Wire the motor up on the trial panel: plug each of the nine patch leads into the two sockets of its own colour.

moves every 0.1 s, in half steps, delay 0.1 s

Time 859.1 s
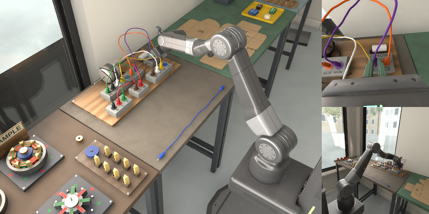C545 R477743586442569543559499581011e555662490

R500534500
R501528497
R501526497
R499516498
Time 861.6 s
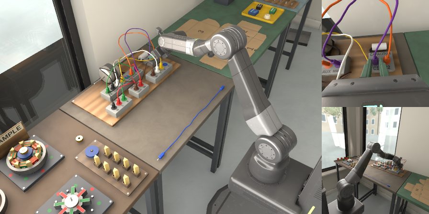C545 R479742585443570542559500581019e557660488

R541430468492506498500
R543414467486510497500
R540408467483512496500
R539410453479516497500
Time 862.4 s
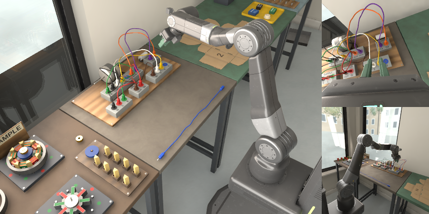C545 R494713561454583531575518563019e572644468

R504504385468522495500
R505508382468522495500
R505508382468520495500
R505508382469520496500
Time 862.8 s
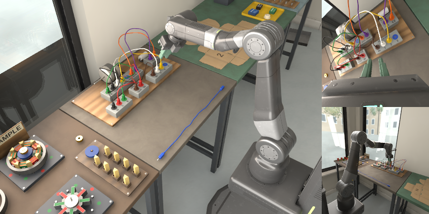C545 R495715536461590518585528545019e577640458

R505508382469522496500
R506508380468522495500
R505508382468522495500
R505508382469522496500
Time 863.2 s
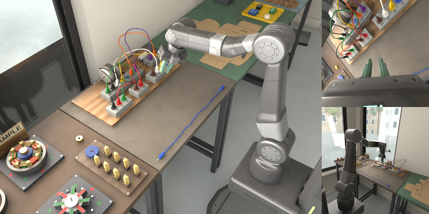C545 R496717511466594503592533523019e583638450

R505508382467522497500
R505508382466520496500
R505508382468520495500
R505508382469522496500
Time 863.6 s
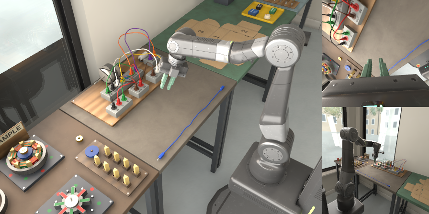C545 R497719486468594486595532500019e589636444

R505506382467522497500
R504506385466522496500
R503510386468522495500
R503516394469522496500
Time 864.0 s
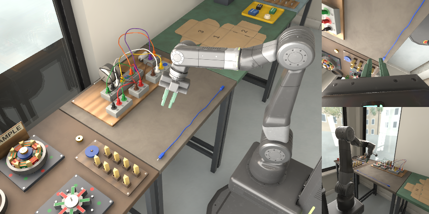C545 R497720461468590471594526477019e595635439

R505524404467522497500
R503538424467522497500
R501554447469522496500
R500570467469520496500
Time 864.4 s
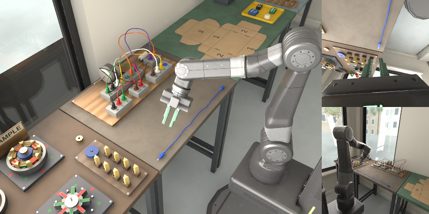C545 R498729445464583457589516457019e595635439

R499580484469520496500
R500578496472520497500
R500568500477516498500
R503550501484512498500
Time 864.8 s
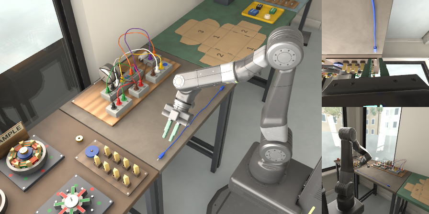C545 R498745442459573446582504443019e583637443

R503532501489508498500
R503514501
R501504502
hold
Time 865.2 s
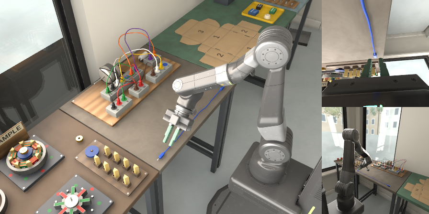C545 R498749443458571444580500440019e579638445

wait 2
R491510487
R480520473498498501500
R477528468
R481528474
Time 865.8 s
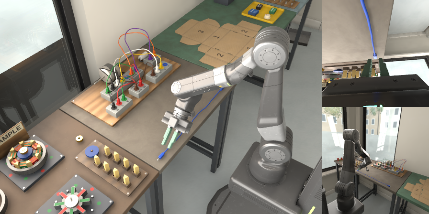C545 R495752439458571443580500441019e574639446

R487524480
R490520485
R495512492
hold
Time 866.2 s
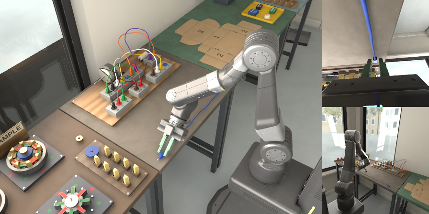C545 R492757435458571443580500441019e569641446

hold
R503498501500500500481
hold
hold
hold
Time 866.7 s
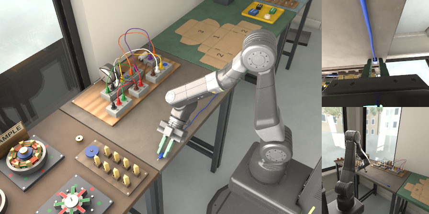C545 R492757435458571443580500441011e569641446

hold
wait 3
R498482508504496502500
R493462519509492503500
R490440528516490502500
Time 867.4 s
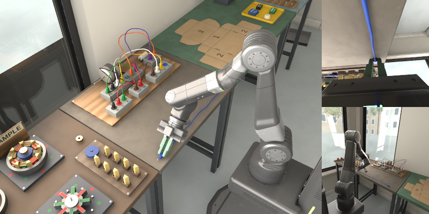C545 R492755436459571444582502442011e572640445

R487426535520488501500
R484412541522484505500
R483406547524482504500
R482406552527482504500
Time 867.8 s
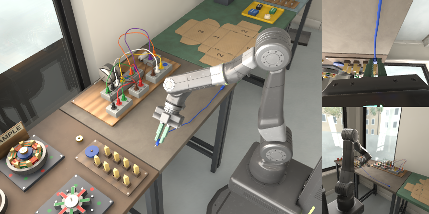C545 R488739444462578451587511452011e581637443

R479412556528480506500
R479426564529480505500
R476442570531478504500
R477462575531478504500
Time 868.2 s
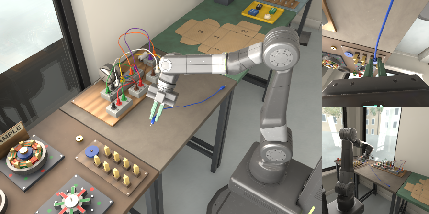C545 R484721457466587463592523469011e583637443

R476476577529478505500
R477484579530478507500
R476486580532478505500
R477486579532478505500
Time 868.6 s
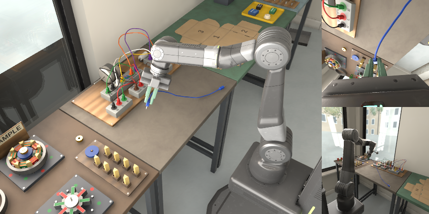C545 R479716474468592478595531491011e576639446

R477486579532480505500
R479486578532480505500
R479486578531478504500
R479488578531478504500
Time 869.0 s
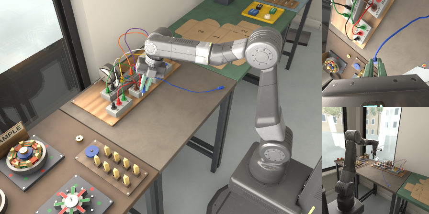C545 R473713491467594494593533514011e571641449

R478488576530478507500
R480486575530478507500
R481486577532478505500
R480488575532478505500
